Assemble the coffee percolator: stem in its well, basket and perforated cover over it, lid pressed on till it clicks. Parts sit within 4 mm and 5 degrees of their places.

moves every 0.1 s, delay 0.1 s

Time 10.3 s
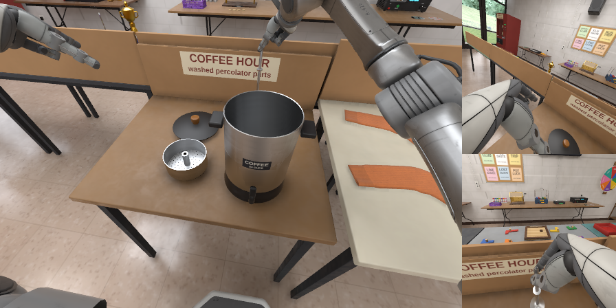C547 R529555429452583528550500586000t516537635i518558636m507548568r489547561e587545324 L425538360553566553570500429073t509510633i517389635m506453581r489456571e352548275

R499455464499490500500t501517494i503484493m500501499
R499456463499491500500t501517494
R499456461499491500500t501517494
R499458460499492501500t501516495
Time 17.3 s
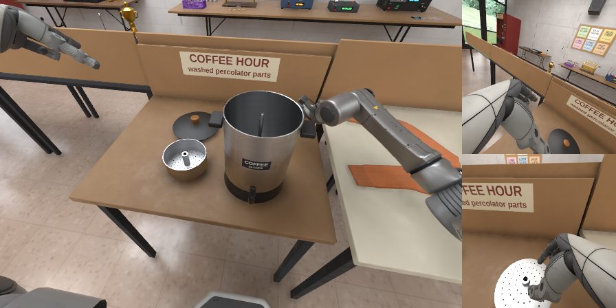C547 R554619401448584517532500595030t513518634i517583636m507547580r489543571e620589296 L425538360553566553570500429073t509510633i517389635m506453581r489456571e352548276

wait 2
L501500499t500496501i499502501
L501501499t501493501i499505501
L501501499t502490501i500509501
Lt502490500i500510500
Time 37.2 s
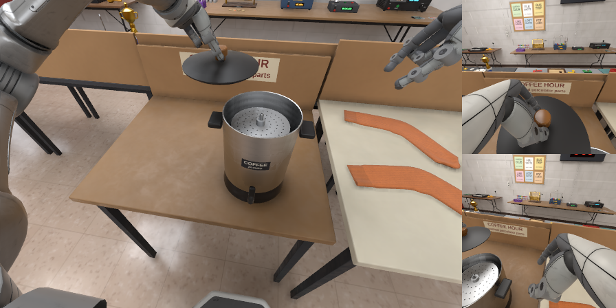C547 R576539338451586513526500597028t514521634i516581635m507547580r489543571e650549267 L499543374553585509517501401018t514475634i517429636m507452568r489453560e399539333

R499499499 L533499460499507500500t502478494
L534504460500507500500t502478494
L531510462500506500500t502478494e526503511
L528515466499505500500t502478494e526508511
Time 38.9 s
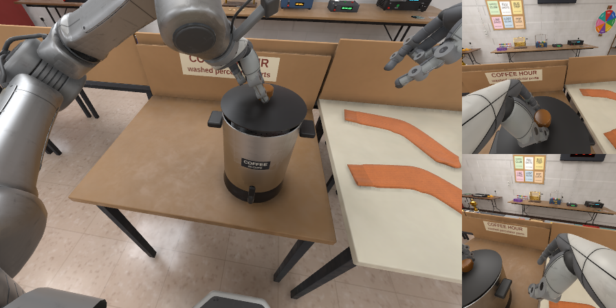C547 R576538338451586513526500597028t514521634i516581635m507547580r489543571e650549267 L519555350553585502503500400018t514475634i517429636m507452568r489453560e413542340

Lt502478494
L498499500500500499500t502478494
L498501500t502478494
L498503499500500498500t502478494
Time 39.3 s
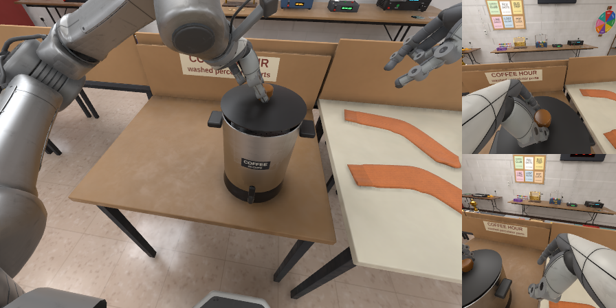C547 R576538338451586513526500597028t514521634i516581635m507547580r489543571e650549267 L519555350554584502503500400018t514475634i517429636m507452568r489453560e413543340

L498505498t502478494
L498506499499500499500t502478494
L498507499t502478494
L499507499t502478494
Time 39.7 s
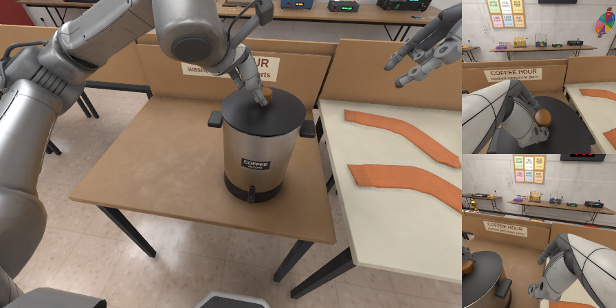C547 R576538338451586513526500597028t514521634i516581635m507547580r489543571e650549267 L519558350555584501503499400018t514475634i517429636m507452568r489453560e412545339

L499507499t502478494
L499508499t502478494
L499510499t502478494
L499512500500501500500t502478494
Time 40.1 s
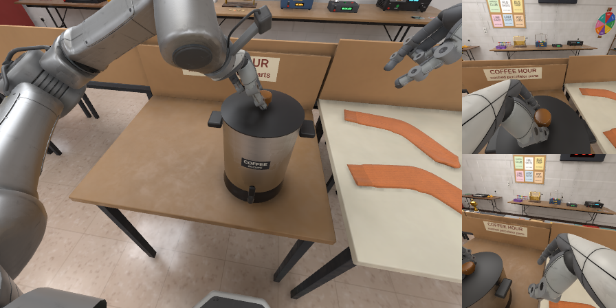C547 R576538338451586513526500597028t514521634i516581635m507547580r489543571e650549268 L519560350555583501503499400017t515474633i517429636m507452568r489453560e411547340

L499514500t502479495
L499516500t502479495
L499516501t502479495
L499516501t502480495
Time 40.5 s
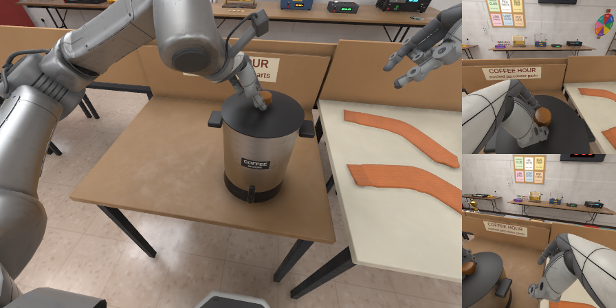C547 R576539338451586513526500597028t514521634i516581635m507547580r489543571e650549268 L519560351556583500503499400017t515473633i517429636m507452568r489453560e410548340

Lt502479495
Lt502479495
L499515501501500502500t502479495
L499510501t502479495
L499503500t502479495
L499499500t502479495
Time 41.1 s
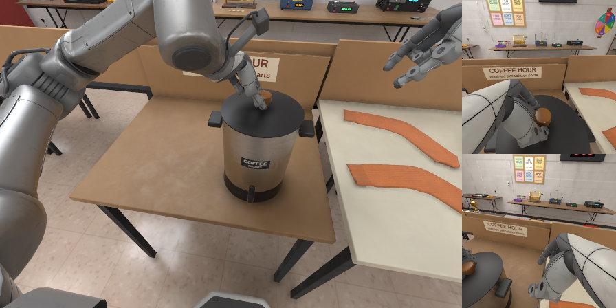C547 R576539338451586513526500597028t514521634i516581635m507547580r489543571e649549268 L519560350556583500503498400017t515474634i517430636m507452568r489453560e411547340

L498495500t502479495
L498495499t502478495
Lt502477494
Lt502477494
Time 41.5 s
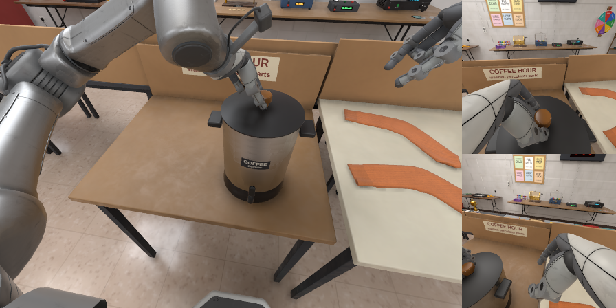C547 R576538338451586513526500597028t514521634i516581635m507547580r489543571e649549267 L519559350555584501503499400018t514475634i517430636m507452568r489453560e411546339

Lt502477494
L499499499500500500500t502477494
Lt502477494
Lt502477494
Lt502477494
L499499499t502477494
Lt502477494
Lt502477494
Lt502477494
Lt502477494
L499498499t501488498i501511497
L498496499t500501500i500501500
L498495499i500499500
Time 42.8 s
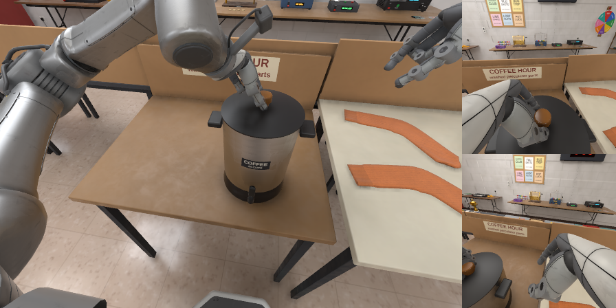C547 R576538338451586513526500597028t514521634i516581635m507547580r489543571e650549267 L519559350555584500503499400019t514475634i516429636m507452568r489453560e411546339

hold
Lt500500499i500500499
Lt500501500i500499500
Lt499504500i500495500m500500501
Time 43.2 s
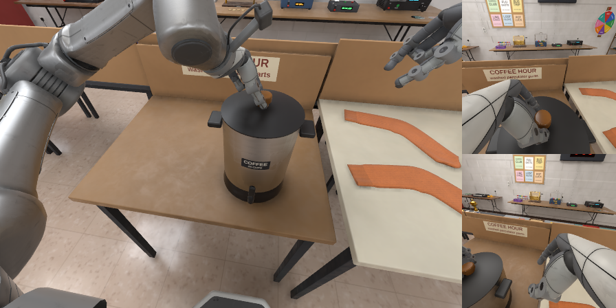C547 R576538338451586513526500597028t514521634i516581635m507547580r489543571e650549267 L519558350555584501503499400022t514477634i516427636m507452568r489453560e411545339

Lt499507500i500490500m500501506r500502505
Lt499509500i500488500
Lt499509500i500489500m500500507r500501506
Lt499510500i500490500m500500506r500501506
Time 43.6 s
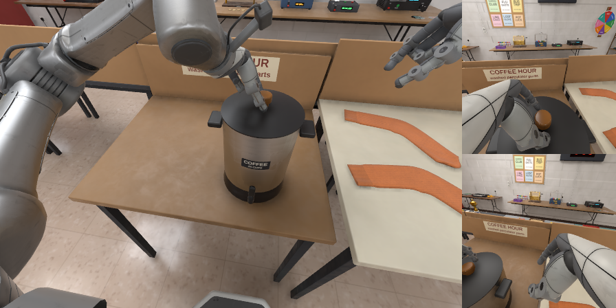C547 R576538338451586513526500597028t514521634i516581635m507547580r489543571e650549267 L519558350555584501503499400037t512487634i516414636m507453575r489455566e411545339

Lt499510500i500490500m500500505r500501505
Li500492500
Lr500501502
Lt500499500m500500501
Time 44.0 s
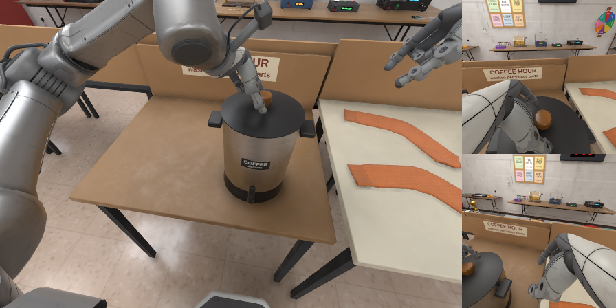C547 R576538338451586513526500597028t514521634i516581635m507547580r489543571e650549267 L519558350555584501503499400051t511495634i516403636m507453580r489457571e411545339

hold
Lt500499500
hold
L499495499
L499488499
L497479500501502500500
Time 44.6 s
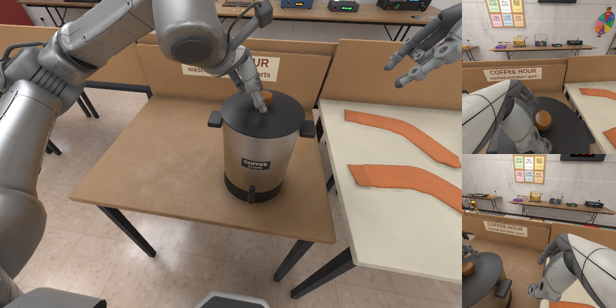C547 R576538338451586513526500597028t514521634i516581635m507547580r489543571e650549267 L519555350555584501502499400051t511495634i516403636m507453580r489457572e412544339

L494470501501504500500
L484468501500508500500
L470472503500512501500
L458479505500513502500
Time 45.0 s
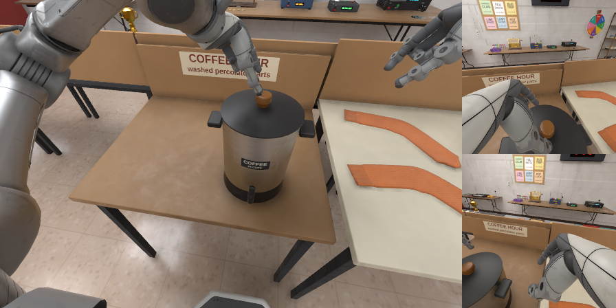C547 R576539338451586513526500597028t514521634i516581635m507547580r489543571e649549267 L512544351554584495491500400051t511495634i516403636m507453580r489457572e404539336

L452485506501510502500
L451490506501505501500e462509477
L451491504500500501500
L455492503500496502500
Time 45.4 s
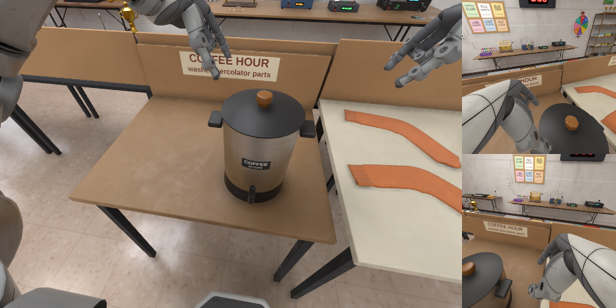C547 R576538338451586513526500597028t514521634i516581635m507547580r489543571e650549267 L489538354551586492484500401051t511495634i516403636m507453580r489457572e387541326

L463491502501495502500
L475494502500496501500
L489497501
hold
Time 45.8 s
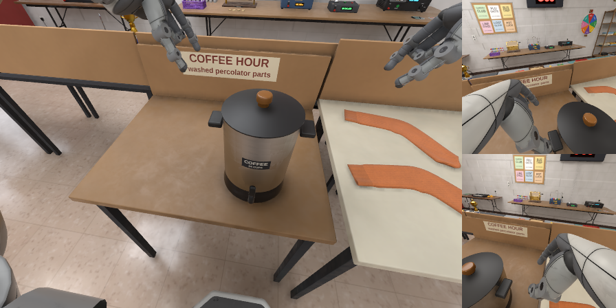C547 R576538338451586513526500597028t514521634i516581635m507547580r489543571e650549267 L480537355550586494488500401051t511495634i516403636m507453580r489457572e380540319

hold
hold
hold
hold
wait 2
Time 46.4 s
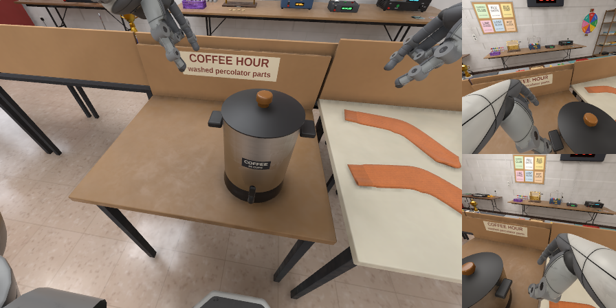C547 R576538338451587513526500597028t514521634i516581635m507547580r489543571e650549267 L481537355550586494488500401051t511495634i516403636m507453580r489457572e380540319

L500499498
hold
hold
hold
hold
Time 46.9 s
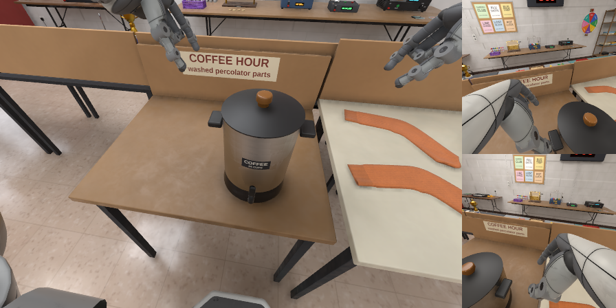C547 R576538338451587513526500597028t514521634i516581635m507547580r489543571e650549267 L481537355550586494488500401051t511495634i516403636m507453580r489457572e380540319

hold
hold
hold
hold
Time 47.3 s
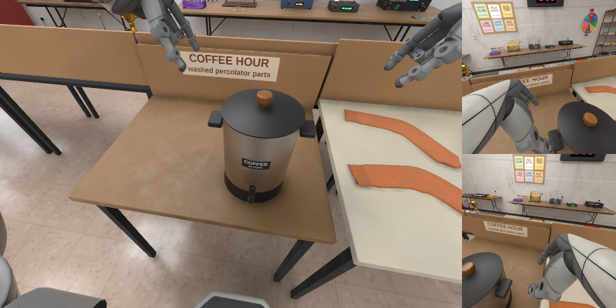C547 R576538338451587513526500597028t514521634i516581635m507547580r489543571e650549267 L481537355550586494488500401051t511495634i516403636m507453580r489457572e380540319

hold
hold
hold
hold
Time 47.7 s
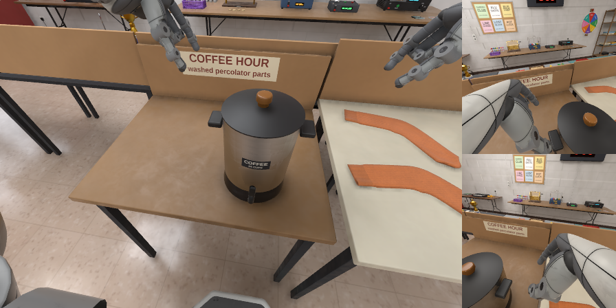C547 R576538338451587513526500597028t514521634i516581635m507547580r489543571e650549267 L481537355550586494488500401051t511495634i516403636m507453580r489457572e380540319

done
